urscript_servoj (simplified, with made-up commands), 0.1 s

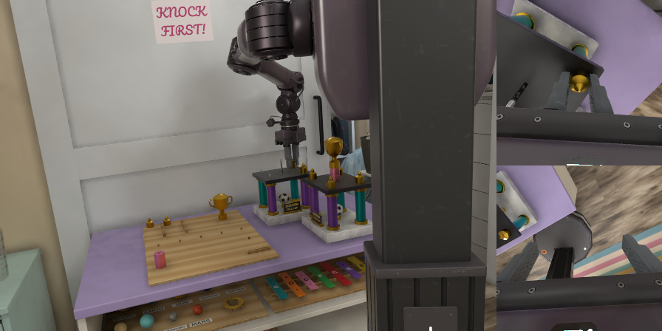R joints 120 46 -113 122 -79 17 163, 407 -177 335, 0 0 -100, 0 -100 0, 110. L joints 87 21 -109 50 -72 10 -11, 619 216 170, 0 0 -100, 74 -67 0, 24. Torso joints 817. Base. Camera -740 181 459, 97 14 -21, 12 -99 -9
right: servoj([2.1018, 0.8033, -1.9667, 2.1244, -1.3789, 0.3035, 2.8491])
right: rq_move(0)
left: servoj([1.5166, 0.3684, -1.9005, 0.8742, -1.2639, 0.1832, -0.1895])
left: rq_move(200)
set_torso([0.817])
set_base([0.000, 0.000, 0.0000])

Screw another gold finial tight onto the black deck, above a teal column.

left: servoj([1.5566, 0.3699, -1.9913, 0.9177, -1.2084, 0.2419, -0.5984])
left: rq_move(225)
set_base([0.000, 0.000, 0.0004])
